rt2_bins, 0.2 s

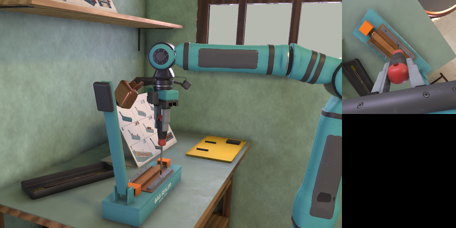R 462 235 1050, 0 -1 -100, -97 26 -1, 31. Camera -184 1004 1305, 61 -77 -21, -78 -63 3

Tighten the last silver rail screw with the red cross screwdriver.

0 127 128 128 127 127 212 205
